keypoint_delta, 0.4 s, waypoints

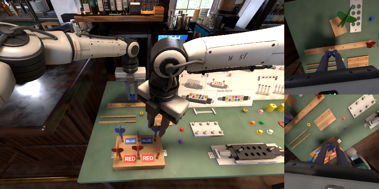R 50 362 209, 0 100 0, 73 0 -68, 36. L -50 430 429, 0 100 0, 100 0 3, 24. Base. Camera 1351, 0 69 72, 100 0 0

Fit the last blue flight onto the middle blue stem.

R512449527492499491507500511 L467425427478500500524501501 B500500500
